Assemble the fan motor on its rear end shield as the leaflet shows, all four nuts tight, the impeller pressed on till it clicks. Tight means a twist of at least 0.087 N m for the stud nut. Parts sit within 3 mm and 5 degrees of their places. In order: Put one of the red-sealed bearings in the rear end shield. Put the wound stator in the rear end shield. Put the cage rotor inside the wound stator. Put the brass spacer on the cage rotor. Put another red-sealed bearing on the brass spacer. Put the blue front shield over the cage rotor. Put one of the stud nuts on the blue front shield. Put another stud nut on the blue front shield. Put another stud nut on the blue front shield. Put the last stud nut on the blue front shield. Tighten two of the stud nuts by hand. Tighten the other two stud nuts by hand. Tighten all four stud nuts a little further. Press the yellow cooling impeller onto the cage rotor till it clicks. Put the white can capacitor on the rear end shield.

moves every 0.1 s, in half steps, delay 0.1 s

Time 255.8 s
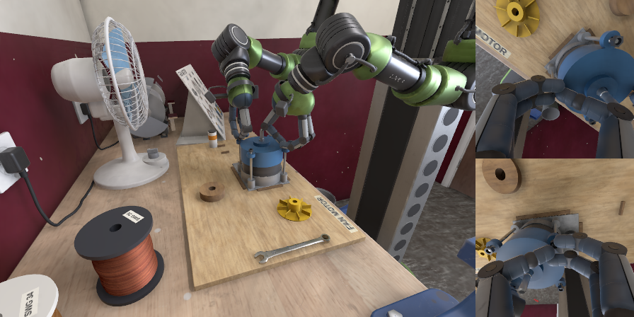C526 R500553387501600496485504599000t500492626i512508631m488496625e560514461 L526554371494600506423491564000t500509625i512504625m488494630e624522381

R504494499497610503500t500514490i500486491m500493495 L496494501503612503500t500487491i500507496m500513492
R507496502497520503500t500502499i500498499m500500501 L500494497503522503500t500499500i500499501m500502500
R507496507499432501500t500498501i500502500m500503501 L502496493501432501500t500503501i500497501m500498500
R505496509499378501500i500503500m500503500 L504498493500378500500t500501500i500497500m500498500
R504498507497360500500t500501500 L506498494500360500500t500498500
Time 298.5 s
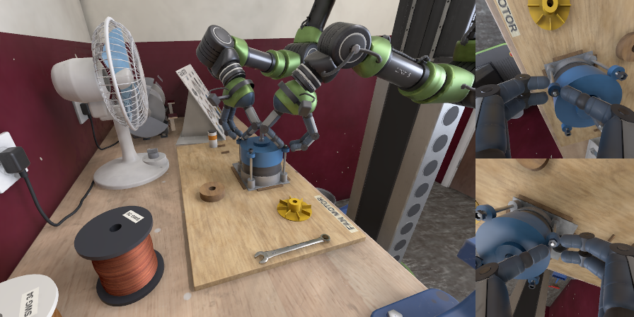C526 R500553388503600496429505571014t500484629i512515631m488515631e553509456 L526554370490599500401490507014t500516629i512485630m488485630e632522383

R507498499500584500500t500502499i500498499m500498499 L497498503501588501500t500499500i500501500m500501500
R507498499500560500500t500508496i500493497m500493497 L494496503503564503500t500496498i500504499m500504499
Rt500513491i500489494m500488494 Lm500501500
Rt500519485i500484490m500484490 Lt500496498i500504499m500503499
Rt500516488i500486492m500489494 Lt500502503i500499502m500498502
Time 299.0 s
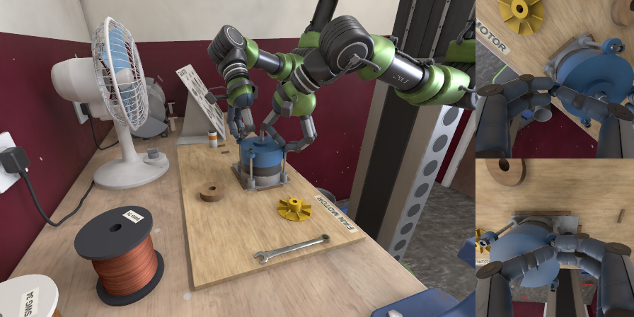C526 R500553388502600496464505593000t500491626i512509629m488507627e559513461 L526554370490599505413489548003t500510626i512490629m488489629e627522382

Rt500513492i500487494m500496500 Lt500497499i500503499m500504499
Rt500510494i500489495m500500502 Lt500490494i500508496m500509496
Rt500506497i500492497m500503503 Lt500502502i500498501m500500501
Rt500512492i500487493m500498499 Li500502502m500499501
R501500501500502500500t500520483i500480488m500491494 L504500502499502499500t500498499i500499501m500503499
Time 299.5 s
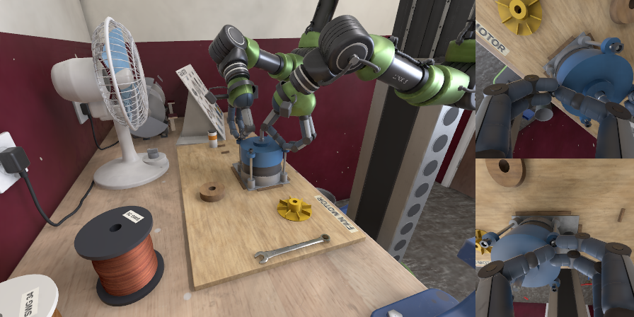C526 R500553387502600496464505593000t500491627i512510629m488501626e559513461 L525554370491599506413489548000t500509627i512496627m488489630e627522382

R501500501500522500500t500522480i500479485m500489491 L503500503499520499500t500487491i500510495m500511494
R501500501500552500500t500522480i500477485m500489492 L500500503500552500500t500487492i500508495m500510495
R503500500500580500500t500522480i500476485 L498500504500578500500t500488492i500507496m500510495
R501500499499594501500 L498500504500592500500t500487492i500504498m500511494
R501500499499600501500t500523480 L500500506500598500500i500504498m500512494
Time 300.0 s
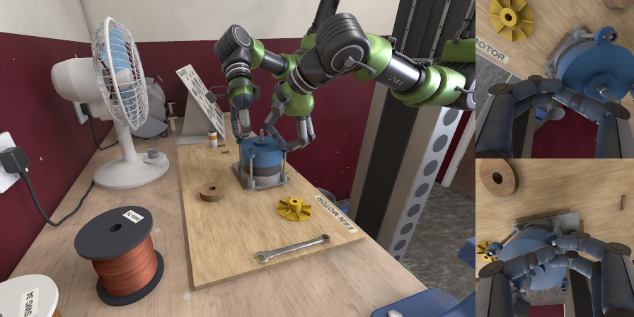C526 R501553387501600496488504599000t500492626i512510629m488498625e562515462 L525554371492599507427490568000t500508627i512500626m488490630e622522380

R501500499499600501500 L500500506500600500500t500487491
R501500501499556501500t500513491i500487493m500495496 L501500504500556500500t500493496i500502499m500507497
R503500506499478501500t500499500i500499500m500499500 L506500500500476500500t500500499i500499500m500501500
R501502510500408500500t500498500i500501500m500501500 L509500497500406500500t500502500i500498500m500499500
R500502511499368499500 L510500496500368500500
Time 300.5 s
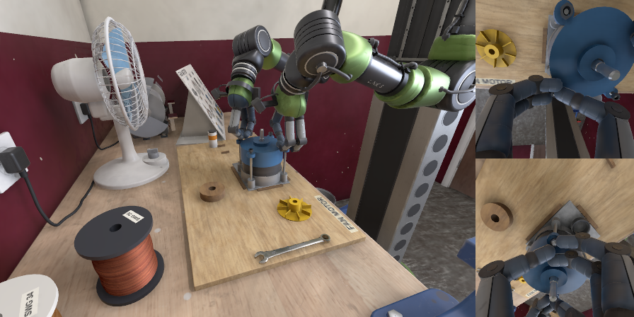C526 R501553386498600496535504593000t500492627i512510630m488497625e568517465 L525554371496600509466490593000t500508628i512500627m488490630e612521377

R498498510497356500500t500501500i500501500m500505500 L510500499501356501500
R496498507496356498500t500501501i500499501m500509503 L508500500500358503500m500501500
R496496504496378498500t500497503i500496501m500505505 L506498500498378504500t500502502i500498504m500504501
R499496501497424497500 L503498500500426506500
R500498500500484497500i500495501 L501500501498484504500t500502502m500504501
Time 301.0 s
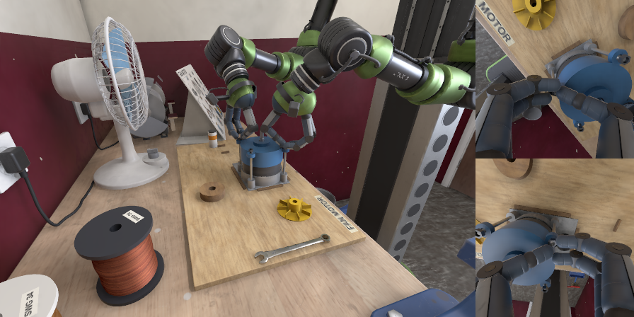C526 R500554388502600496442504582000t500490628i512510630m488504628e555511458 L526554371492600502403491523000t500511628i512498627m488490630e630522382

R504498499501552499500t500503499i500498499m500499500 L499500501500552503500t500498499i500501500m500502499
R506500497500600500500t500504498m500499499 L497500503500600500500t500497498m500502498
R507500496499630501500t500506497i500497497m500498498 L493500501500630500500t500496498i500502499m500502499
R506498494499642501500i500496498 L493498504501642501500
R504498493499646501500t500502499 L493498504501648501500t500498500m500502499
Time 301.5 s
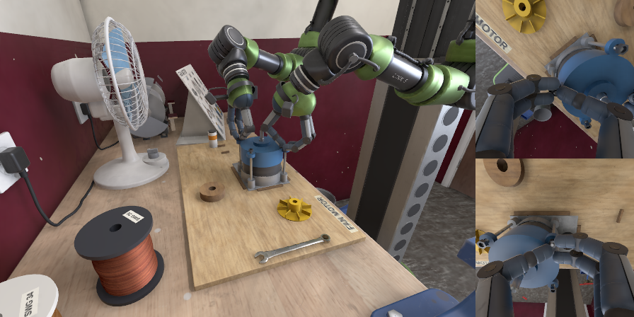C526 R500554388502600497473504596000t500490628i512508631m488504630e560514461 L526554371492600505416491554000t500510628i512497630m488492630e625522382

R502498493497616503500t500502500i500498499 L496498504503620503500t500499500m500501499
R501498499497528503500t500501500i500499500m500501501 L499498501501532501500t500501500m500500499
R501498504499440501500t500499500i500501500m500502501 L501500499503440500500t500502500i500498500m500499500
R501500507497380500500t500498500i500501500m500503501 L506500497500380500500m500498499
R498500507497360500500m500502500 L509498497500360500500m500499500
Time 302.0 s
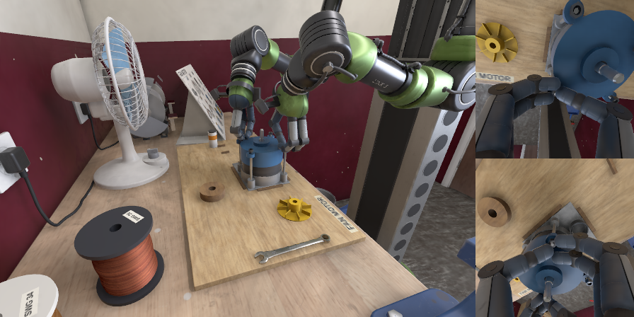C526 R501553387499600496524504597000t500490629i512508631m488503629e567517464 L525554371495600509455490589000t500510627i512498629m488492631e615521378

R496498507496356498500i500501500 L510498499500358503500t500501500m500499500
R496496504497368497500t500499501i500499500m500501501 L507498502500368503500t500503502i500500501m500504500
R497496503497410497500t500503499i500497498m500499500 L504498502500410506500
R500496500499464499500 L501496501500464506500i500500501m500504501
R503498500500534500500i500496498m500498499 L499498501500534503500t500498499i500502499m500501499
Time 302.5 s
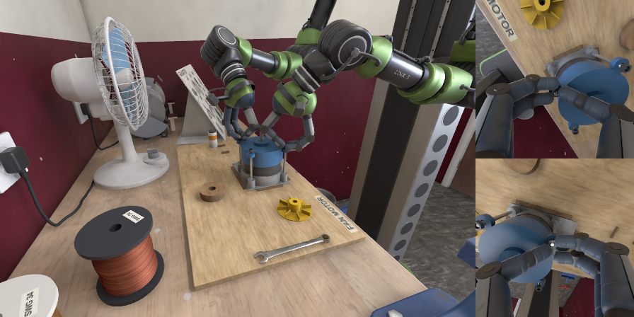C526 R500554388503600496435505576002t500488629i512509631m488505630e554510457 L526554370491600502401491514002t500514629i512496630m488493630e631522383

R506500497501588499500t500503499i500496498m500497499 L496500501499588501500t500496498m500502498
R507500496500624500500i500495498 L493500501499624501500
R507500496500640500500t500503498 L491498503500640503500
R506500494499646501500t500504498i500494497m500498499 L493496504501648501500t500499500
R502500493499636501500t500504498i500495498 L493496504501638501500
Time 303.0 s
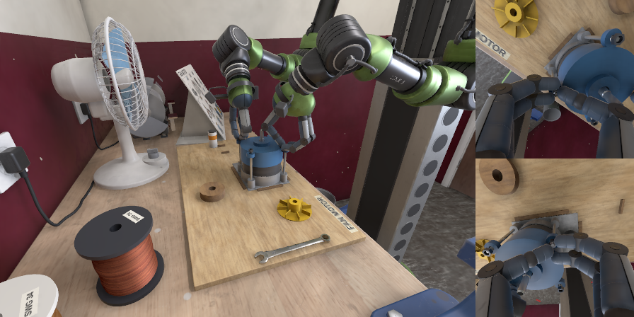C526 R500553387501600496488504599000t500490628i512508631m488502629e562515462 L526554371493600506425491565000t500512627i512498629m488493630e623522381

R502500496497558503500t500502499i500499499m500499500 L496496501503560500500m500501500
R501500501497464503500t500499500i500501500m500502500 L499498499503466500500t500501500i500499500m500499500
R501500507499392501500t500498500i500502500m500503500 L503498497501394501500
R500500508499362499500m500503500 L506498497500364500500t500501500
R498498507499356499500 L507498499500358503500
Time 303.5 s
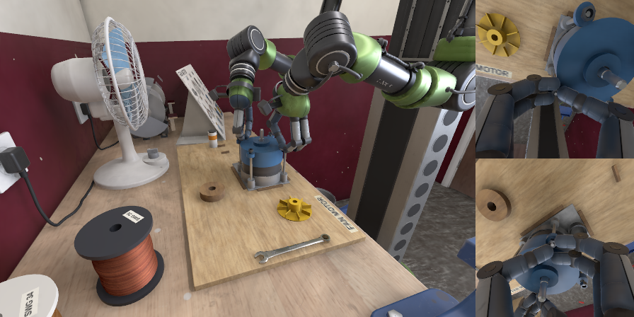C526 R501554387500600496512504599000t500489628i512509631m488503628e565516464 L525554371495600508443490582000t500512628i512497629m488492630e618522379

R496496504497360497500t500498501i500498500m500501502 L508498500500362503500t500503502i500499501
R497496503497396497500i500495500m500500502 L504496502500398506500t500499500i500501500m500502499
R500496503497446497500 L501496501500448506500
R503498500499514499500t500506497i500495497m500496498 L500498503500514503500
R504498499500576500500t500517488i500487490m500488492 L497498503499574501500m500503499
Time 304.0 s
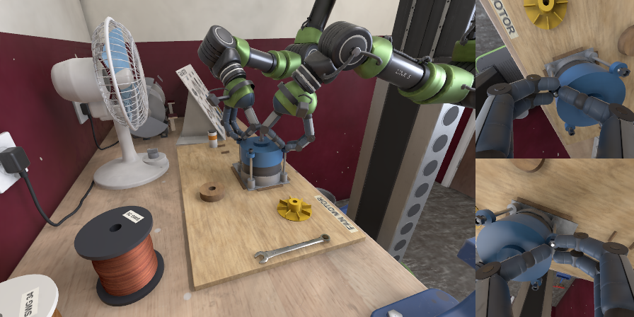C526 R500554388503600496432505573003t500487629i512509632m488504630e553510457 L526554370490599502401490511001t500513628i512497630m488491631e632522383

R507500496501618501500t500524479i500480484m500482486 L496498504499616499500t500499500i500501500
R507498496500638500500t500522479i500479483m500484487 L493498504499636501500
R506498494499644501500t500523480i500476483m500487490 L493498504501646501500m500502499
R503498494499646501500t500522482i500477484 L493498504501648501500t500499500i500501500
R503496497496586501500t500511492i500488493m500495496 L496498504503588500500m500501500
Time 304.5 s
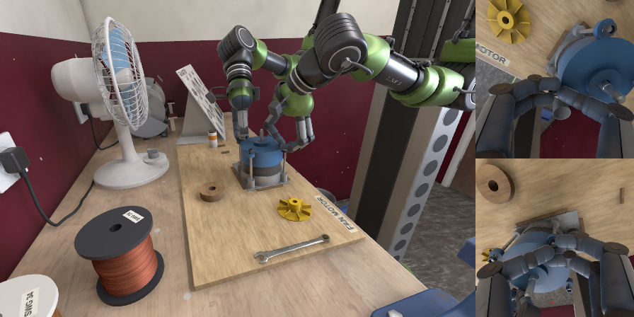C526 R500554387500600497502503600000t500491626i512509631m488495625e564516463 L526554371494600507436491576000t500512628i512498630m488493630e620522380

R503498503496492501500t500499500i500499500m500501500 L499498499501492501500t500501500i500499500m500499500
R503498506497410500500t500498500i500501500m500503500 L503498497501410501500t500502500i500498500m500498500
R500498508497370500500i500502500 L506500497500368500500
R498498507497358500500t500501500 L509500497501358501500m500499500
R497496506496358498500t500503500 L508498500501358501500t500499500
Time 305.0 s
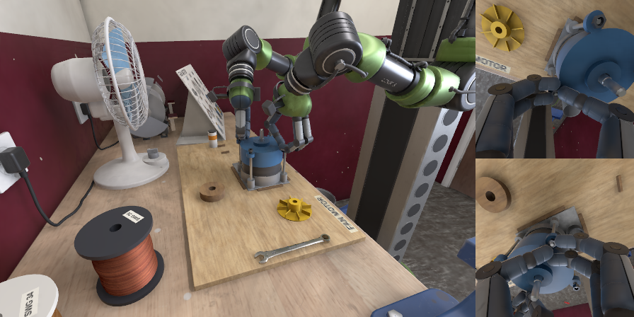C526 R501554388500600497497503600000t500489626i512509631m488498626e564515463 L525554371494600507432491573001t500513628i512497630m488492630e620522380

R496496504497382497500m500501500 L507498502500382503500t500498500
R497496503497426497500i500501501 L503496503498428504500t500497500
Rt500500501i500501500m500508502 L501498501498468504500
Rt500499502m500509503 L501498501t500498500
Rt500498502i500500499m500509503 Lt500499500
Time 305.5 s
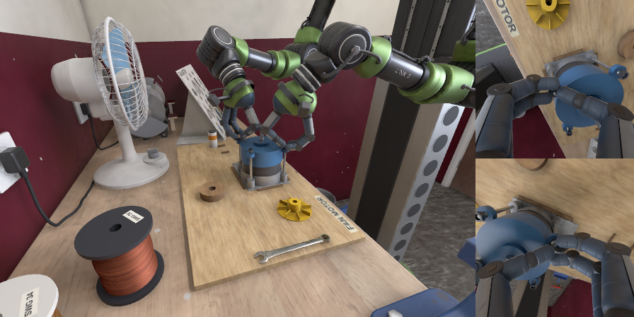C526 R500554388504600496430506571000t500491627i512511631m488500626e553509457 L526554370490599501401490508000t500511628i512497630m488491631e632522383

Rt500498502 Lt500501500
Rt500501502i500496500m500499502 Lt500499502i500499501
R503498500501502501500t500504501i500495500 L501500501500502500500t500497502
R503498500501510501500t500499500m500496501 L501500501500510500500t500499502
R503500500501546501500t500503498i500497498m500499499 L501500501500546500500t500499498i500502499m500504498
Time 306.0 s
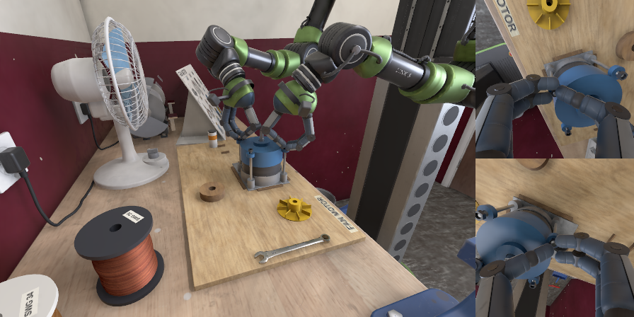C526 R500553388504600497430505571000t500491630i512509631m488507630e552509456 L526554370489599501401489508000t500509629i512496630m488490631e632522383

R504502499500590500500t500503497m500499498 L500502503499588499500t500500498
R507502496500624500500t500505497i500496497m500498498 L497502503500622500500t500498499i500504499m500505498
R506500494499638501500t500506498 L494500506500640500500t500497499
R504500496499644501500t500506498i500494498 L494500506501646501500t500496499i500503499m500504498
R503500494497640503500t500505498i500495498m500499500 L496500507501642501500
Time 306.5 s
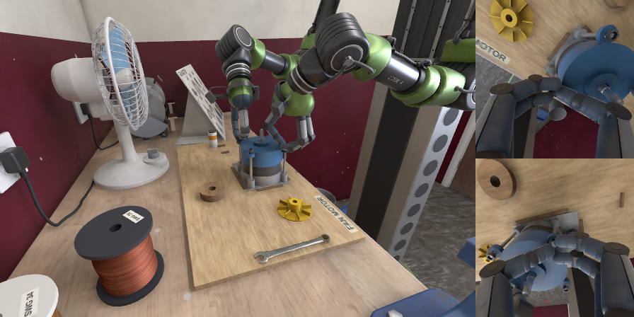C526 R500553387501600497496504600000t500491629i512510631m488504629e562515462 L525554371493600506431491572000t500510628i512499630m488492631e623522381

R501500499497568503500t500502499i500498499 L498500504503570500500t500499500i500500499m500502499
R503502503499472501500t500499499i500500499m500501500 L503500500503474500500t500501500i500499500m500499500
R503502509500398500500t500498499i500502499m500503500 L506502497501398499500t500503500i500497500m500498500
R501500510499364499500 L509502497500364500500t500503500
R497500508497356500500i500501500 L511500500500356500500m500498500
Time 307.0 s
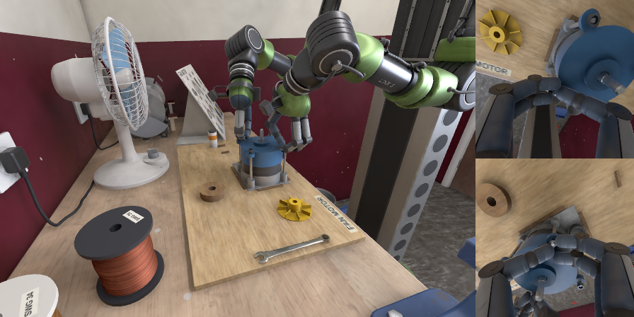C526 R501554387500600497504503600000t500490628i512510631m488505629e566516464 L525554371494600508437490577000t500511628i512498629m488491631e617522379

R496498507496358498500t500499502i500499500m500502502 L510498502500358503500t500502501i500498501m500501500
R496496504497390497500i500495500m500498502 L506498503500392506500i500499501m500504500
Rt500499501 Lt500502501
R503498500499506499500i500495500 L499498501498508504500t500501501m500499500
R504500499500568500500t500507496i500495497m500497498 L496500501499568501500t500497499i500502499m500503499
